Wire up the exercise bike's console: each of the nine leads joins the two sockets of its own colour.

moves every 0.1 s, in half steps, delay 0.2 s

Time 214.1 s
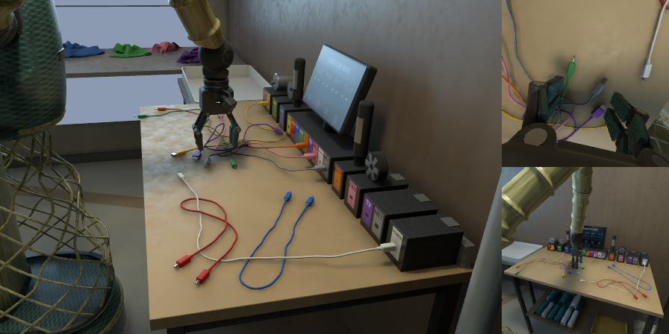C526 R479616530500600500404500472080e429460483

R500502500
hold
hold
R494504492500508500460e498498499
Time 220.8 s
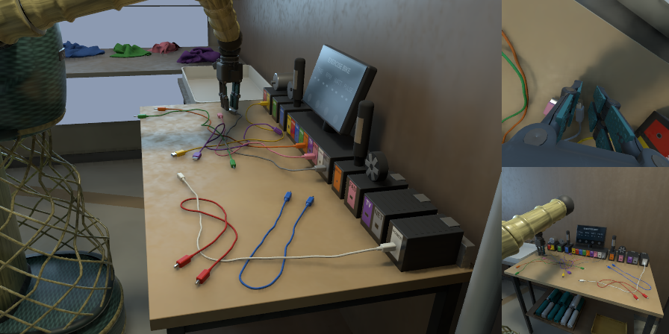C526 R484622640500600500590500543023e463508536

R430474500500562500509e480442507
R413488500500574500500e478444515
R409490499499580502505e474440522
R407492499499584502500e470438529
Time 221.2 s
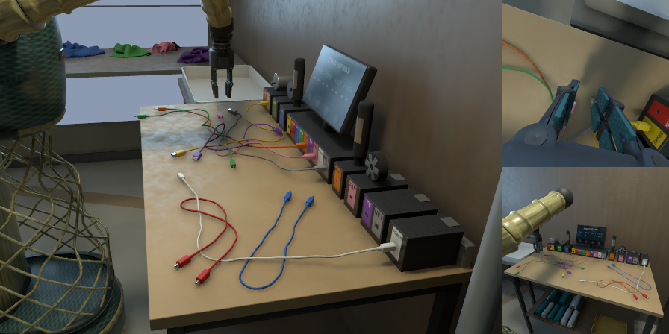C526 R473613640501600500600499510034e459496537

R407494499500584500505e466436537
R405492498500584500500e460432541
R403492500499586502505e452430550
R403492500499588502500e444428556
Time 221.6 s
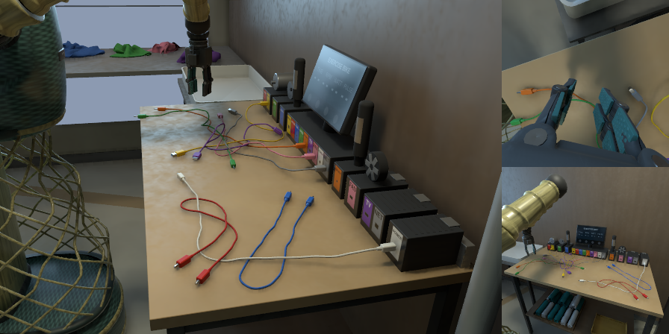C526 R453611640501600500587499450045e451481545

R403492500499588502505e437428560
R403496500499584502500e431430567
R405506498499580502500e425438574
R426522497499558502500e441464569
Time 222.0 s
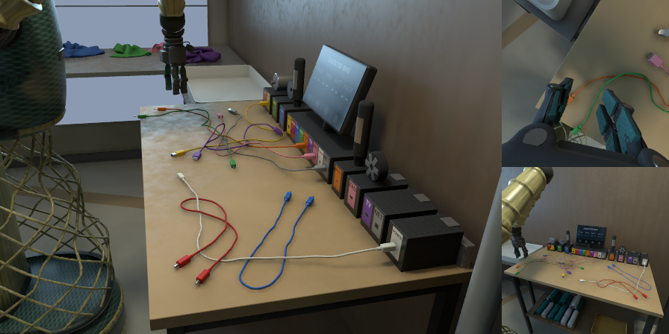C526 R432609640501600500538500408055e437465558

R452534500499530502500e467490557
R475530500499512502500e489504536
R492516500e498506516
R498506499e501504502
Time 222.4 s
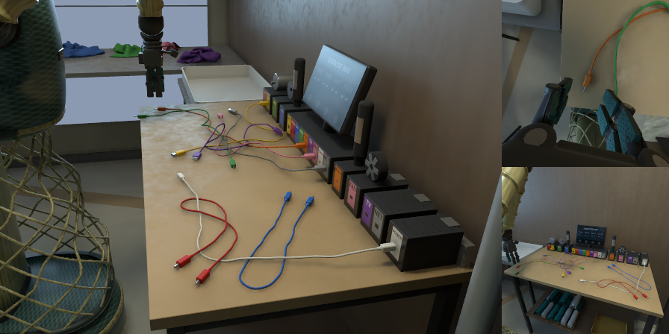C526 R418615640500600500503500400055e428460571

Re502502499
hold
hold
hold
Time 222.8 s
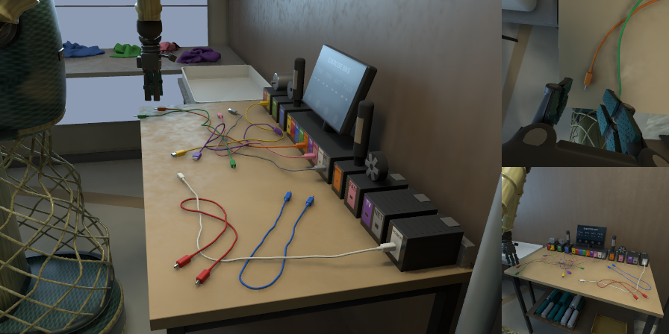C526 R417616639500600500503500400055e428460572

R502512501500500500470
R508526502500498500469
R512542501500496500500e510526523
R512550501501496498486e511530528
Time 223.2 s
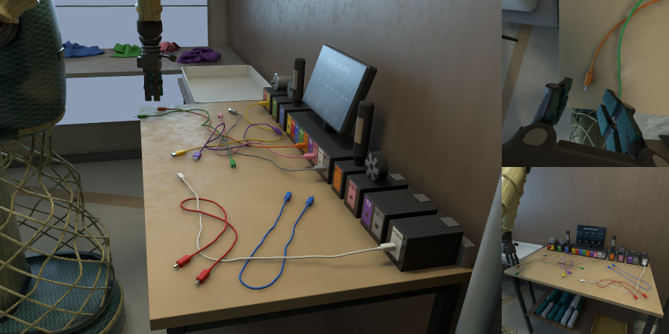C526 R418618639500600500503500400047e428462573

R506540500e506524526
R500524500e501514519
R500510500500500500500e497504510
hold
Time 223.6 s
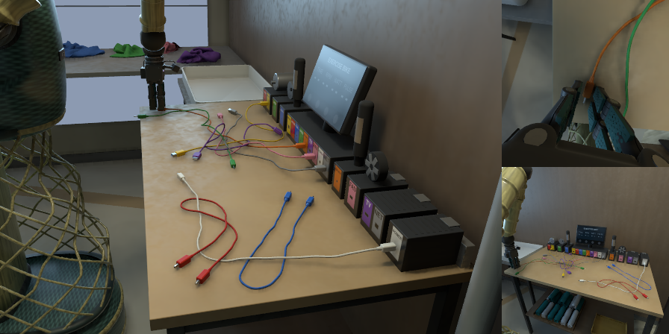C526 R420627640500600500505500400023e430467578

hold
R500502500500500500477
hold
hold
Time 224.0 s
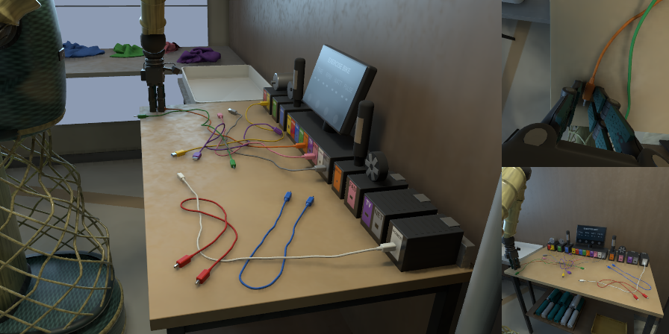C526 R420627640500600500505500400023e430467579

R500500500
hold
hold
R500486500
R506468500
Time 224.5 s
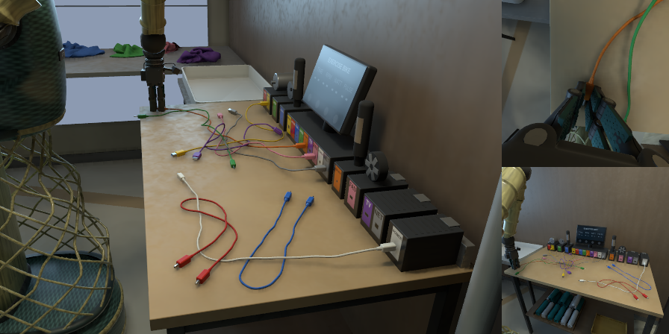C526 R420627640500600500505500400012e430467579

R523444500e512480445
R541428500e522482425
R565428504e529492421
R581438507e531502428
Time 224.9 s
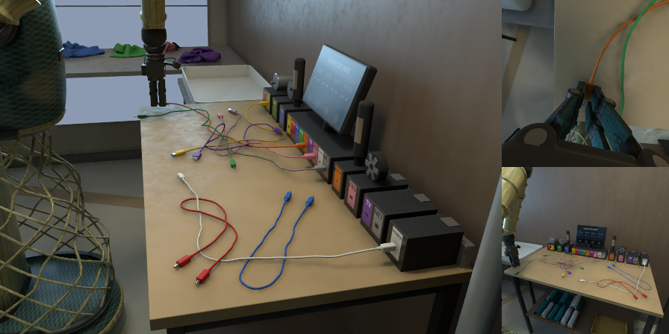C526 R423619640500600500505500400012e432463568

R589448509500498500500e531510438
R593452508e526512449
R593454508e524516457
R593456508e522518462
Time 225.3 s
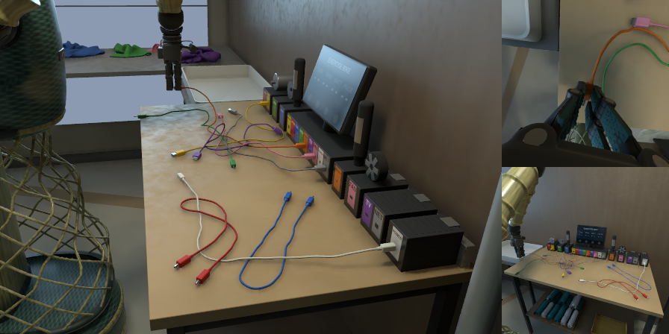C526 R441605641500600500506500400012e438465554

R595458508e520518470
R595460508500498500500e520520478
R595462510e521522485
R595464514e519524492
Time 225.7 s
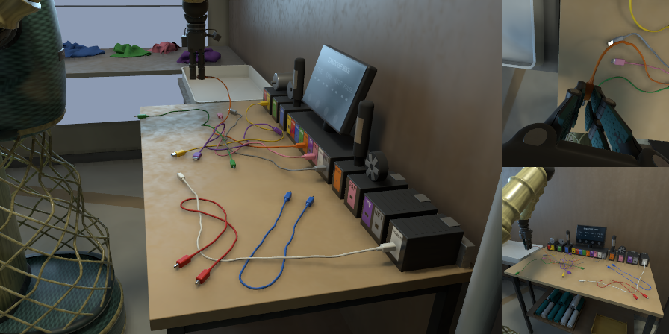C526 R461596643500600500506500400012e443469547

R596466519e518528503
R594470527e517532515
R589482540501498498500e516540533
R577496555e516548552
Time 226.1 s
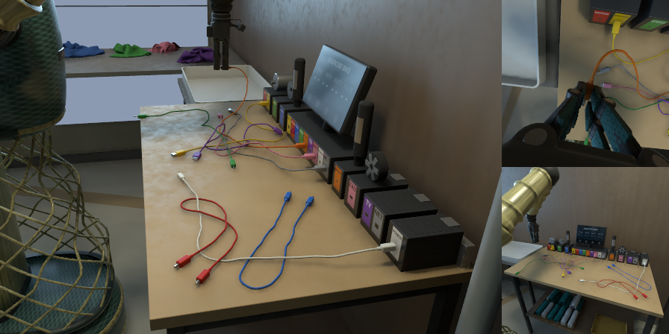C526 R482588646499600500507500400012e448476547

R549518575e512552571
R519538587e506552582
R487552590e497548584
R466556584501498498500e493542577
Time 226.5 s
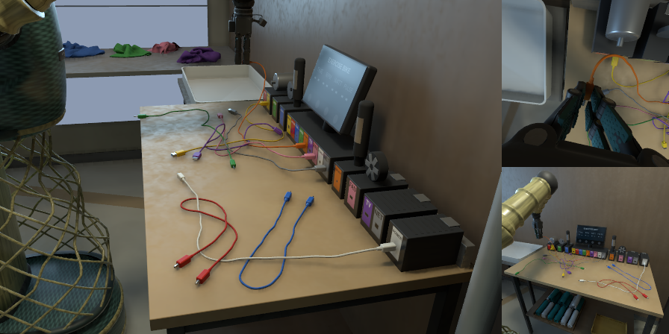C526 R496589659499600500508500400012e451487561

R448558571e489532565
R435556558e486520552
R423554526e489502526
R417548493e491484502
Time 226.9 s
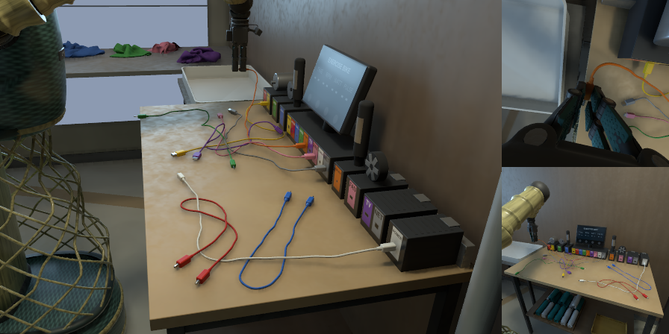C526 R489601675500600499509500400012e449495575

R419540462502498501500e495470480
R422536441500498500500e497466470
R429530430
R432530427
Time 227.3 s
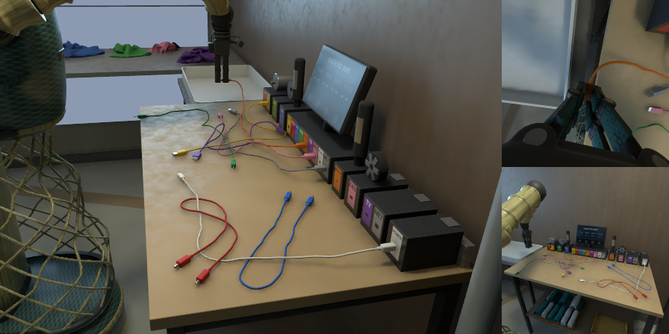C526 R472611672501600500510500400012e447489573

R435528425499498502500e494466467
R437530424e495470472
R443536434e494480484
R454540445e495488497
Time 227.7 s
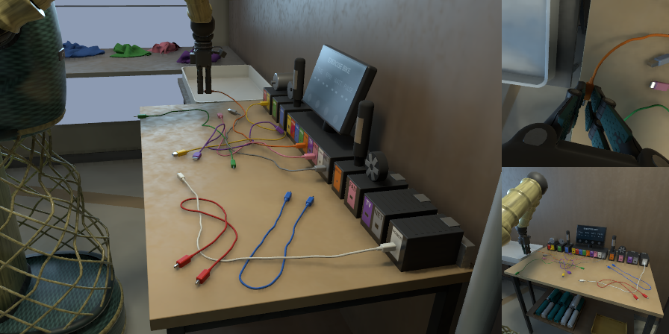C526 R457618656501600501510500401012e445481566

R471536468e499502504
R489526487500500500511e502508507
R497514497
hold
